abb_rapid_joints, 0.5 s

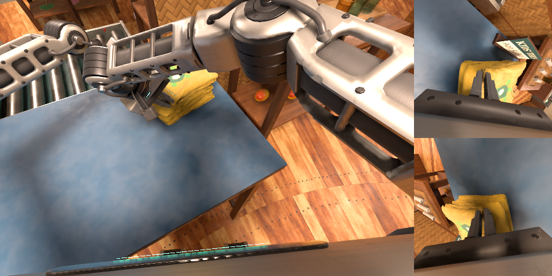R joints 89 -20 -114 56 -106 89 -137, 494 71 87, 38 -40 -83, -48 68 -55, 7. L joints 66 39 -72 76 -101 55 69, 602 168 89, 38 -39 -84, 49 -68 55, 7. Torso joints 438. Base. Head -5 57. Camera 110 -6 478, 54 -5 -84, -9 -100 0
T_ROB_R: MoveAbsJ [88.5,-20.2,-114.1,56.1,-105.9,88.7,-136.5], vmax, fine, tool0;
T_ROB_R: g_MoveTo 6.7;
T_ROB_L: MoveAbsJ [65.9,39.4,-71.6,76.4,-100.9,55.5,69.0], vmax, fine, tool0;
T_ROB_L: g_MoveTo 6.8;
Set_torso [438.4];
Set_base [0.0,0.0,0.0];
Set_head [-5.0,57.1];

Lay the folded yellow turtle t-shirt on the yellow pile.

T_ROB_R: MoveAbsJ [87.9,-19.2,-112.7,57.4,-105.0,87.1,-136.2], vmax, fine, tool0;
T_ROB_L: MoveAbsJ [66.6,39.3,-72.9,76.6,-102.1,58.1,70.5], vmax, fine, tool0;
T_ROB_L: g_MoveTo 7.0;
Set_head [-5.0,57.0];
